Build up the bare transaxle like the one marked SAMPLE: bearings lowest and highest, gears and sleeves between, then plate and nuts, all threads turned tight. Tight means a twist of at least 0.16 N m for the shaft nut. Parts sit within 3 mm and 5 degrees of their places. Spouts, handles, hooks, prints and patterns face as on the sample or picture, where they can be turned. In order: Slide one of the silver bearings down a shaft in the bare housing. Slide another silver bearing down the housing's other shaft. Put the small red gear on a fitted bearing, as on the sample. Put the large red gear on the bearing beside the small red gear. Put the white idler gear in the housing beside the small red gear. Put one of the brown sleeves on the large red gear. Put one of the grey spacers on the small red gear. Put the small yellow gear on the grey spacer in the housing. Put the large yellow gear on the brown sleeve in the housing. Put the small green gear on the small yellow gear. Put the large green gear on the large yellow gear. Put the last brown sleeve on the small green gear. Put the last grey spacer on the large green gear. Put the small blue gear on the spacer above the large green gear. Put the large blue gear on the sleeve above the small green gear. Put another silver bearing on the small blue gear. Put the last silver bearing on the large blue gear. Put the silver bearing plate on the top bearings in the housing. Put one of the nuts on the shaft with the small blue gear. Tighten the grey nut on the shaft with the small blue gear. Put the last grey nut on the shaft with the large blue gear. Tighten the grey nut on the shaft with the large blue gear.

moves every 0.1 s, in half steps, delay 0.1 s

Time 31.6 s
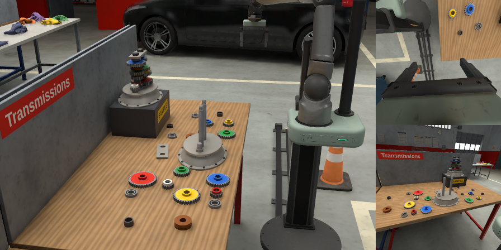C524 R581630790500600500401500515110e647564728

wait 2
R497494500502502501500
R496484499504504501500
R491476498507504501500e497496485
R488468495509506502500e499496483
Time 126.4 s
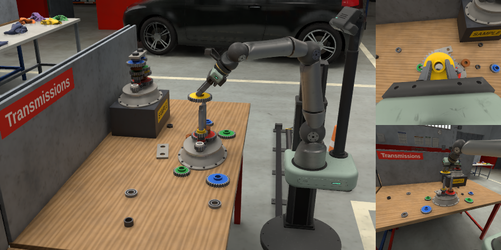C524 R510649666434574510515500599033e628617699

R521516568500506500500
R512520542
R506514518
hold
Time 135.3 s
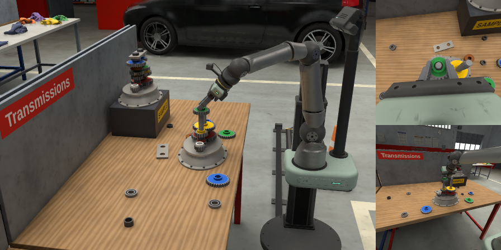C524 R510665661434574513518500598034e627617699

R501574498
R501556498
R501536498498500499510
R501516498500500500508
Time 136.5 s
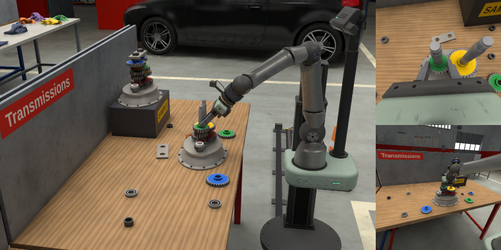C524 R516680661434574512518500598042e630616698

R540498537e574502472
Re527502481
R499502502
Re503502487
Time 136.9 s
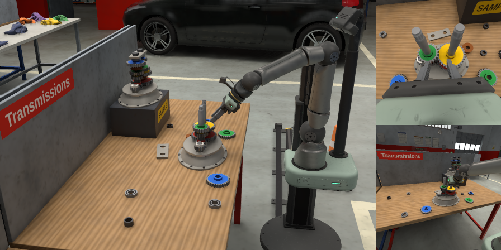C524 R524679667433574510515500599042e646616693

Re506502481
R505506515500498500506
R521522552500494500500
R533534581500490500500
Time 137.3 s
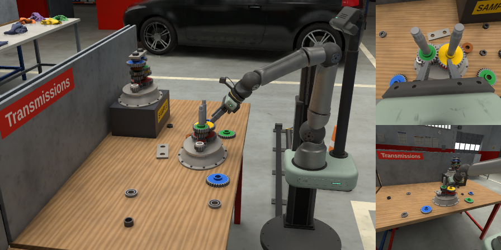C524 R524680669433574509514500599048e647616690

R541534590500488500500
R543534592500488500500
R540536592500490500500e535504524
R537540592501490498500e526504531
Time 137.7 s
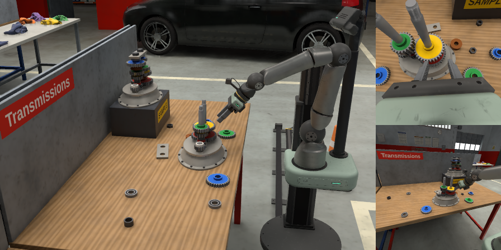C524 R533687688433574504506500600048e658617693

R537538592501488498500e522502542
R537538592500488500500
R537540592500490500500
R530544581501492498500
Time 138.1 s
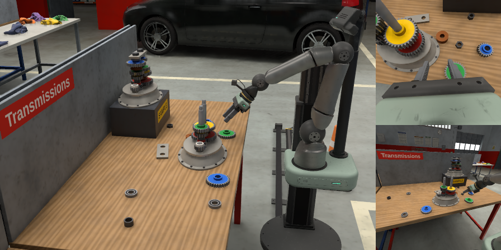C524 R541696708433574497497501600048e664618702

R514550554501494498500e484498531
R501546527
R498528511
hold
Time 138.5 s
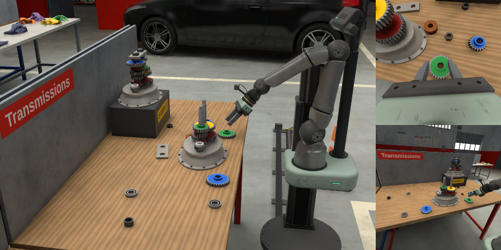C524 R544706720433574494492501600048e661618710

hold
R500500500
hold
hold
R494516500
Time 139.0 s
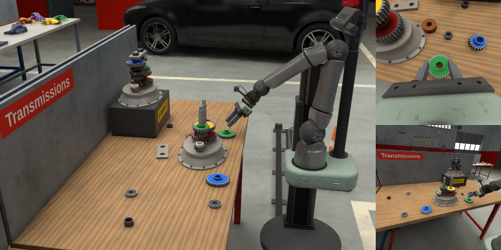C524 R544707720433574495492500600048e661618710

R490530499
R489536498
R490534499
R493528499
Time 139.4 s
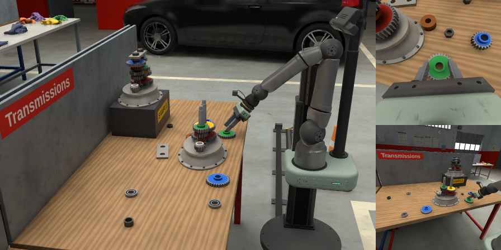C524 R542714720433574495492500600048e656617713

R498520499
R500512500
hold
hold
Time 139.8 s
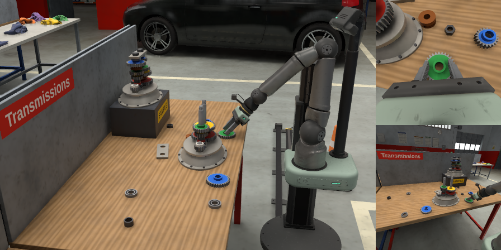C524 R542717720433574495492500600048e652617717

R500500500500500500460
R500500500500500500460
R501500498500500500467
hold
R500496500
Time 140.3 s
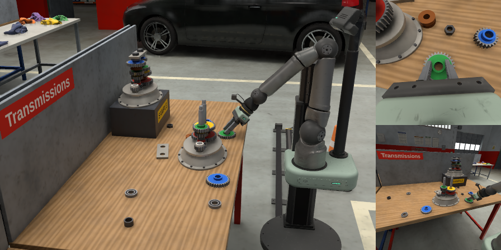C524 R542717720433574495493500600034e652617717

R498478499
R498454499
R494426492502502501500e535500462
R482406482502504501500e537502460
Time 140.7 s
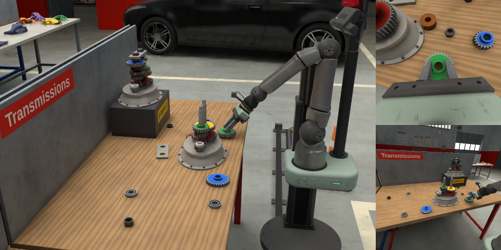C524 R542713720434575495492500600034e654617713

R474400469500508503500
R469404463499510502500
R467406459499510502500
R465408457500508503500
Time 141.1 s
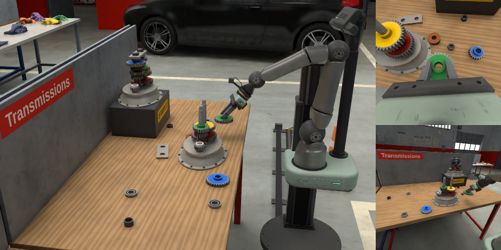C524 R537692714434575499498500600034e660617704

R465408457500508503500
R466406460500510503500
R467406461500510503500
R467408461500510503500
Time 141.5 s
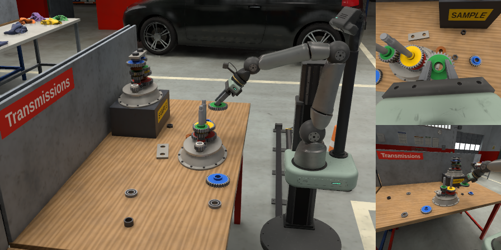C524 R529672705433574504505499600034e658617699

R464416453499510502500
R460424442499510502500
R458446430499508502500
R457470421500508500500
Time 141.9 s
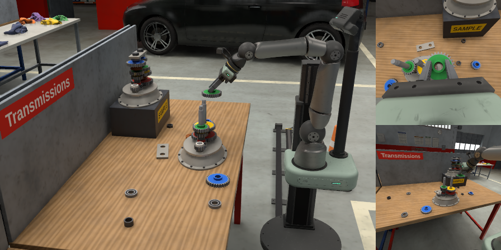C524 R521654694433574509513500599034e650616698

R467496435500506500500
R481514457
R493512481
R498504493500500500500
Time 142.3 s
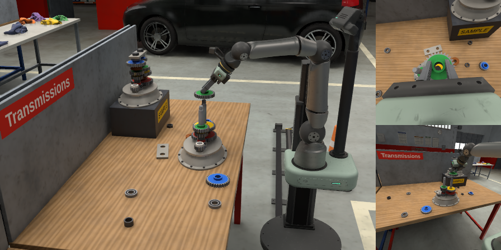C524 R514652680434574512518500598034e639616699

hold
hold
R502514501
R502530501
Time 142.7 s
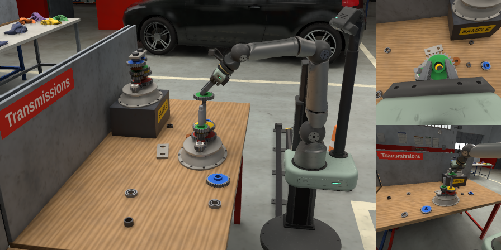C524 R513653679434574512518500598034e638616699

R502538501
R503540500
R503554500
R501568498
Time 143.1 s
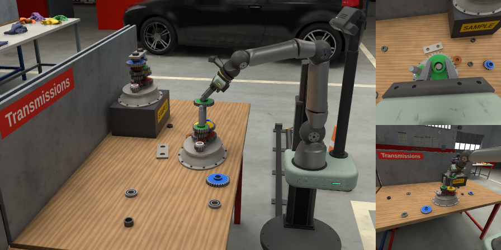C524 R513662680434574512518500598034e639616699

R500576500
R503574500
R503556500
R501534498500500500510
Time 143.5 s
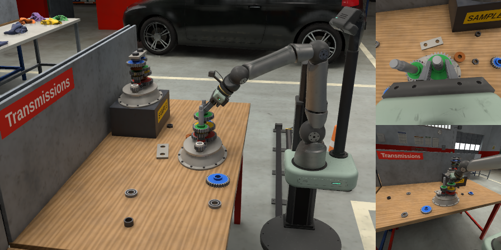C524 R513678680434574512518500598034e637616699

R501514498500500500509
hold
hold
hold
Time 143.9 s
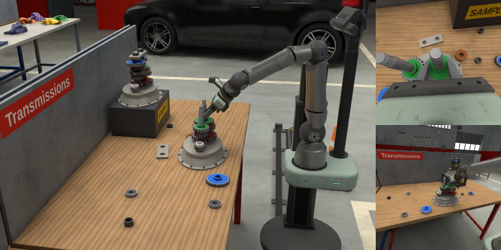C524 R514683680434574512518500598043e636616699

hold
R521488497
R544474495500498500500
R551466499500486494500e562500490
R541470504499474489530
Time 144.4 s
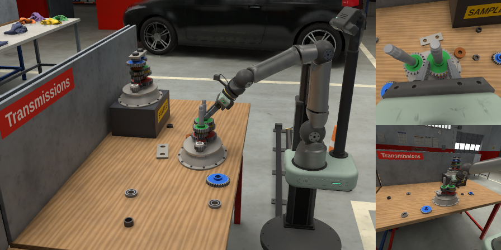C524 R520679679434575510515500599043e641616699

R526478509499466486500
R511488515499464486500
R500496518500464487500
R499500520503464487500
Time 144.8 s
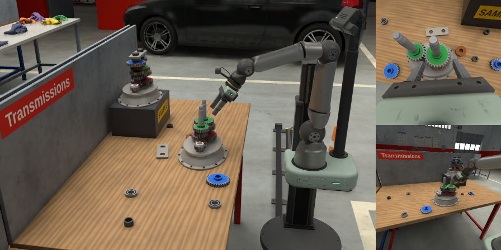C524 R525675682441581494491500600073e648616699

R496504523503464487500
R495504525503464487500
R492506525505464488500
R491508526506464487500
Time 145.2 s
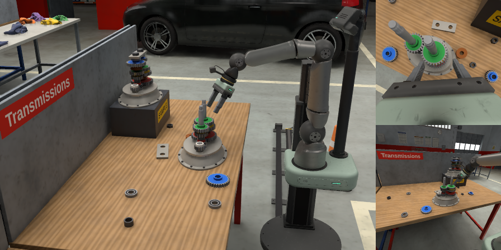C524 R524675687453586482464500593073e642616701

R488508529508464488500
R488510529506464490500
R487514528506466490500
R484516528509466489500
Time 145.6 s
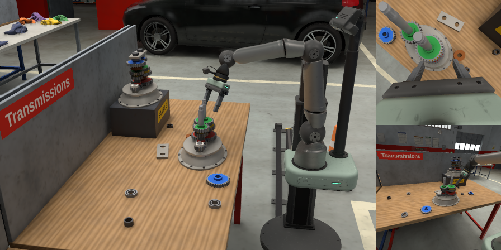C524 R521678693467591475440500580073e632616703

R482518527511466491500
R481520526509464492500
R479522524509464492500
R478526523512466492500
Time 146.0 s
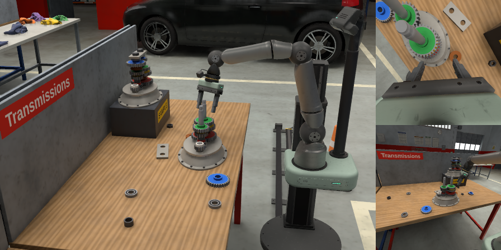C524 R517682699480595475420500560073e620618704

R477526520512466492500
R477528520511466493500
R476528519511464496500
R477528517513464498500e457518513
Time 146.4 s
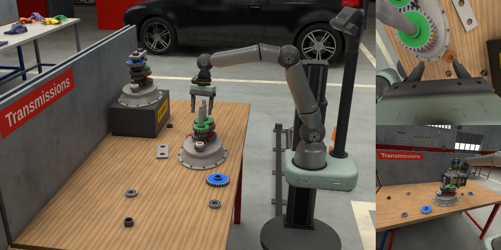C524 R512688704492598479407500537073e608622706

R476530516514466496500
R479530516513466498500
R478530510514464499500
R478532513513466500500
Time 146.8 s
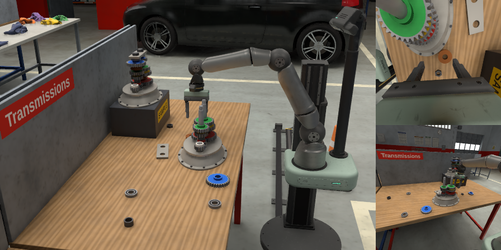C524 R507694707499599488400500510073e598626708

R477542512513466500500
R480548512513468500500
R486552507510474501500
R490552505506484502500
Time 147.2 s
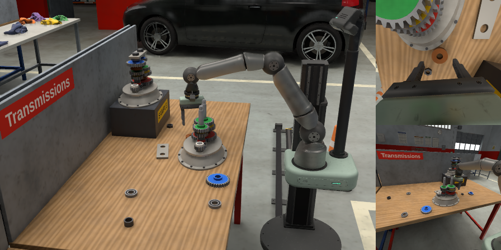C524 R502704709501600498401500485073e592630707

R496534502
R500512500502498501500
R500502500
hold
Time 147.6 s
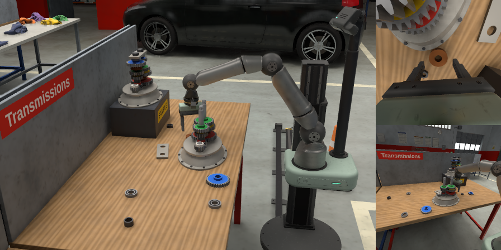C524 R501710710500600500402500479073e590631707

hold
hold
R502516501
R502534501
R500540500
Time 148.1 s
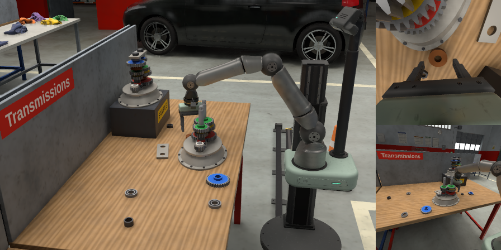C524 R501711710500600500402500479073e590631707

R501538498
R501532498
R500524500
R500512500
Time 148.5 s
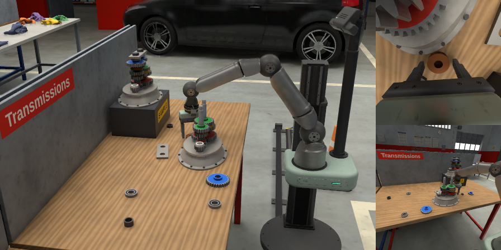C524 R502720710500600500402500479073e588633707

hold
R500500500
R500500500500500500460
R500500500500500500460
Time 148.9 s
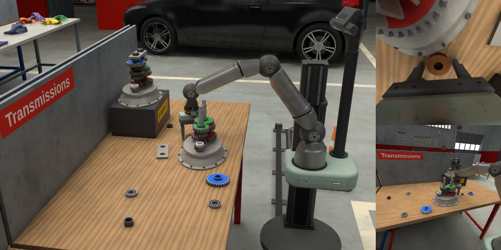C524 R502721710500600500402500479073e587633707

R500500500500500500460
R500500500500500500490
R500486500500500500490
R498460499500502500490
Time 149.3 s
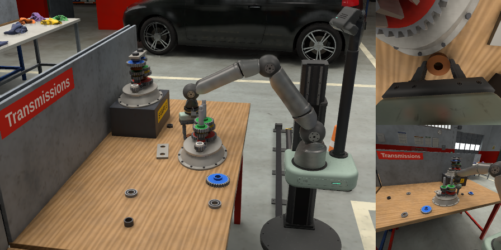C524 R502721710500600500402500479057e587633707

R492430493500508500500
R485408484500516500500
R477400475500524500500
R472400465500532500500
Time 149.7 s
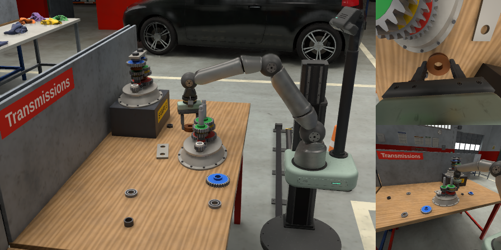C524 R499705707500600500401500488057e589632706

R472406455500536500500
R479408448500538500500
R487410444500538500500
R495410441500536500500
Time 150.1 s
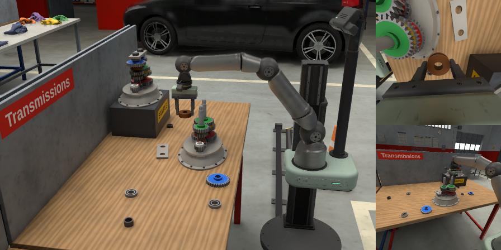C524 R494684697500600500401500516057e585635701

R508414438500536500500
R521418436500536500500
R533426431500534500500
R542436426500532500500
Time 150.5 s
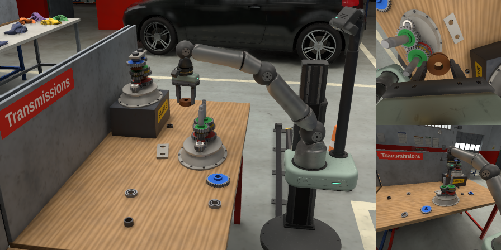C524 R497665683500600500410500543057e581638695

R551448422500530500500
R556464419500526500500
R551484431500520500500
R535504453498512499500
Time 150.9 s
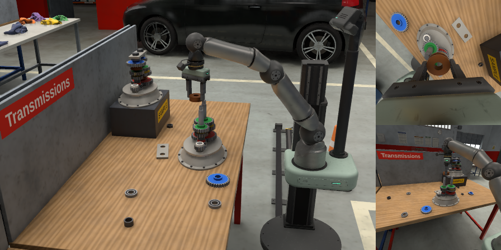C524 R508655666500600501421499561057e587634687

R518514476498506499500
R508508491
hold
hold
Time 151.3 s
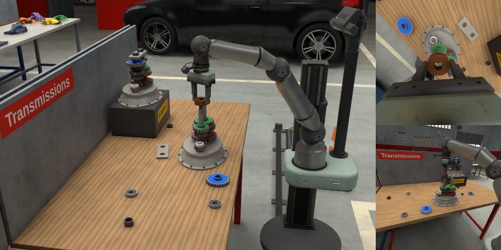C524 R512657661500600500424500565057e593631686

hold
R498512499
R497528500
R500534500
R502536501
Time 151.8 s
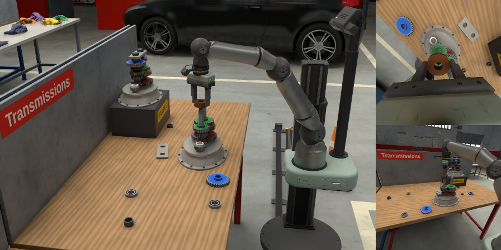C524 R512661661500600500424500564057e594630686

R500542500
R500548500
R500556500
R500558500
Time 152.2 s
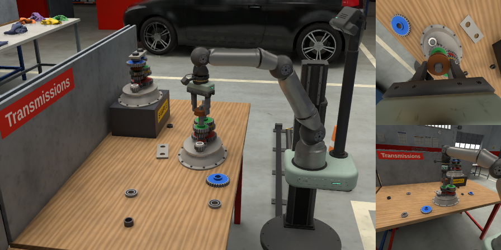C524 R512670661500600500424500564057e597628687

R500544500
R500526500500502500510
R500512500
R502504501500500500500
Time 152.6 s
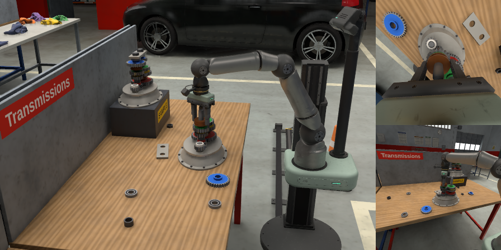C524 R512681661500600500424500565067e598627687

hold
hold
hold
R500496500
R498486499e498486506
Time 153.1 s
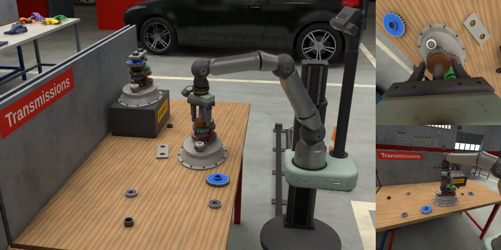C524 R512681661500600500424500565067e599627687

R500472500e498470506
R500458500e500460503
R500450500e500458500
R500452500e500458500
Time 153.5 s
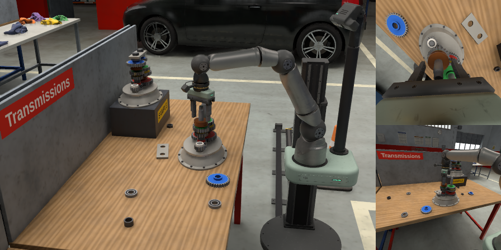C524 R512675661500600500424500565067e598622688

R500456500e500460500
R500460500e500460500
R500460500e501460498
R500460500e501460498
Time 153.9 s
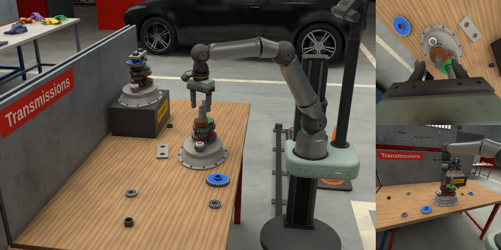C524 R512665661500600500424500565067e598613688

R500460500e500460500
R500462500e500460500
R500468500e502460501
R500480500e502464501
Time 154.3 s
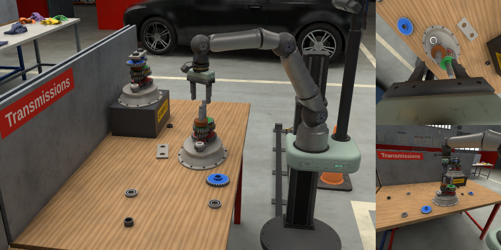C524 R512656661500600500424500565067e598604688

hold
hold
R500498500
hold
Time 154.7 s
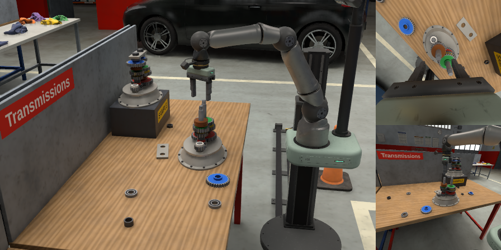C524 R512653661500600500424500565067e598599688

hold
R488482505497496503500
R471470515493490505500
R448500527489482507500
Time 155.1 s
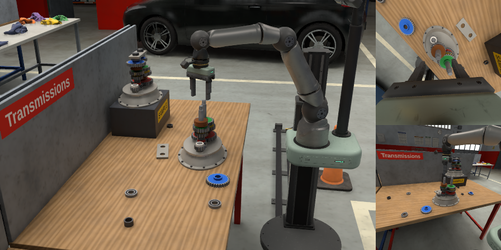C524 R511651661499600499423500564067e598599688

R430542532485474511500
R425566533481470513500
R431576531480470512500
R438584529481470510500
